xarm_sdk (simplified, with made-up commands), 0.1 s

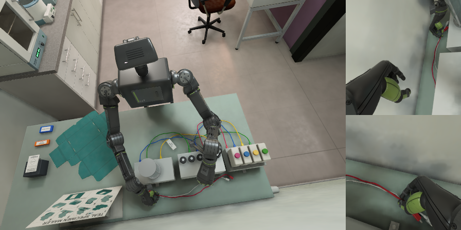R 633 -55 13, -13 51 -85, 98 -5 -18, 0, tips 15 38 123, 17 54 124, 6 45 63, -10 42 56, -22 42 51. L 583 245 283, 22 28 -94, -77 64 1, 14, tips 15 -26 125, 15 -68 126, 6 -43 74, -10 -40 66, -21 -39 60. Base. Camera 620 132 1175, -42 -1 -91, 14 99 -7
right.set_servo_cartesian([632.6, -55.4, 13.3, -168.3, -29.6, 81.2])
right.set_gripper_position(0)
right.move_thumb(15.3, 38.1, 123.2)
right.move_index(16.7, 54.2, 123.6)
right.move_middle(6.4, 44.7, 63.2)
right.move_ring(-10.0, 42.0, 56.4)
right.move_little(-21.6, 41.8, 51.0)
left.set_servo_cartesian([582.7, 244.7, 283.1, 179.2, 20.7, -130.2])
left.set_gripper_position(124)
left.move_thumb(15.4, -26.4, 124.6)
left.move_index(14.9, -67.8, 125.9)
left.move_middle(6.1, -43.1, 73.8)
left.move_ring(-9.7, -40.1, 65.7)
left.move_little(-21.4, -38.6, 59.7)
base.move(0.0, 0.0, 0.0)

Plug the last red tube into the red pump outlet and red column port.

right.set_servo_cartesian([639.0, -56.2, 11.1, -169.7, -29.9, 82.6])
right.move_thumb(16.5, 47.0, 120.3)
right.move_index(17.1, 48.8, 121.7)
right.move_middle(6.3, 44.1, 63.9)
right.move_ring(-10.0, 42.2, 56.2)
right.move_little(-21.2, 41.9, 50.7)
left.set_gripper_position(122)
left.move_thumb(15.4, -26.5, 124.6)
left.move_index(14.7, -67.3, 125.8)
left.move_middle(5.7, -43.5, 73.7)
left.move_ring(-9.8, -40.3, 65.1)
left.move_little(-21.2, -38.6, 59.8)
base.move(-0.2, 0.0, 0.0)
